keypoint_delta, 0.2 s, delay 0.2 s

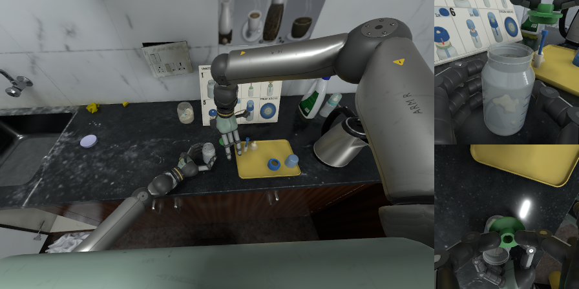R 32 536 411, 2 100 -5, 42 -5 -91, 13, tips 0 -15 128, 23 82 143, 0 16 130, -23 83 143. L -41 615 399, 73 9 68, 68 0 -73, 54, tips 0 37 145, 23 -34 147, 0 -35 147, -23 -35 147. Base. Head -2 54. Camera 673, 0 81 59, 100 0 0

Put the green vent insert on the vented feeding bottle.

R424500488503500486502501518t500502500i500500500m500497499r500500500 L499500500490500510510500489t500494499i500503499m500503500r500503500 B500500500
